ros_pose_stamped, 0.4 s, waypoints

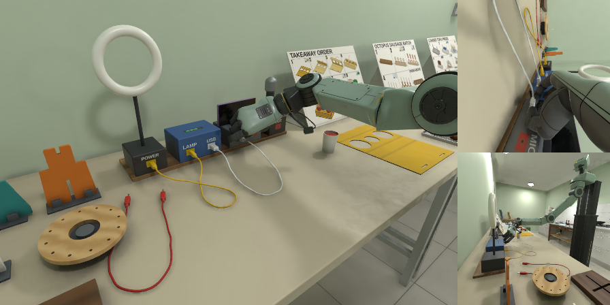R 846 37 42, 74 8 -67, -5 100 6, 0, tips 25 41 129, 27 68 130, 8 54 76, -13 52 68. Camera 228 492 378, 74 -50 -45, -57 -82 -1
pose: {position: {x: 0.8460, y: 0.0375, z: 0.0423}, orientation: {x: -0.012, y: 0.914, z: 0.036, w: 0.405}}
gripper: {position: 0.0004}
thumb: {thumb_x: 0.0247, thumb_y: 0.0414, thumb_z: 0.1287}
index: {index_x: 0.0273, index_y: 0.0676, index_z: 0.1301}
middle: {middle_x: 0.0083, middle_y: 0.0541, middle_z: 0.0761}
ring: {ring_x: -0.0133, ring_y: 0.0520, ring_z: 0.0676}

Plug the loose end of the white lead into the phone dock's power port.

pose: {position: {x: 0.8494, y: 0.0370, z: 0.0425}, orientation: {x: -0.011, y: 0.913, z: 0.035, w: 0.407}}
gripper: {position: 0.0000}
thumb: {thumb_x: 0.0264, thumb_y: 0.0585, thumb_z: 0.1208}
index: {index_x: 0.0280, index_y: 0.0521, index_z: 0.1210}
middle: {middle_x: 0.0083, middle_y: 0.0541, middle_z: 0.0763}
ring: {ring_x: -0.0133, ring_y: 0.0519, ring_z: 0.0677}
